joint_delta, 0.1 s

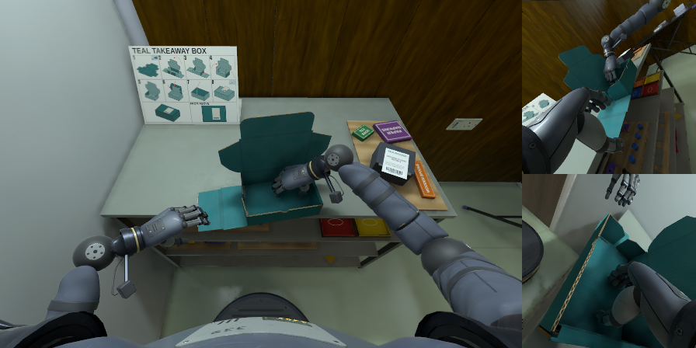R joints 30 30 -42 92 -111 70 119, 491 -98 817, 13 1 -99, -4 100 1, 61, tips 14 9 124, 19 87 125, 4 84 125, -13 85 122, -27 87 109. L joints -29 22 12 124 81 -60 -65, 342 187 860, 28 -39 -88, -50 72 -48, 70, tips 15 -4 124, 21 -89 125, 4 -89 125, -12 -90 122, -27 -92 108. Torso joints 736. Base. Head 0 54. Camera 120 1 1438, 59 0 -81, 0 -100 0

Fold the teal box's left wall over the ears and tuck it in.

R497497496484499497488497t500502501i501497501m500499500r500500500l500500500 L415455554458600529354501t500501500m500500500r500500500l500500500 B500500500
